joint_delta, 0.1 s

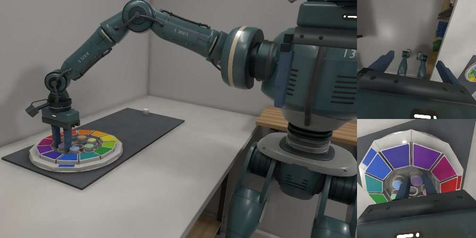R joints -54 128 -24 65 -7 47 123, 354 -657 819, 0 0 -100, 11 -99 0, 34. L joints 122 16 -99 75 -60 98 -121, 478 51 1127, 0 0 -100, 0 -100 0, 110. Torso joints 352. Base. Camera 874 62 1215, -82 -48 -32, -52 85 7

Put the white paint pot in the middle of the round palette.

R502501498501500500501508 L500500500501500499500500 B500500500
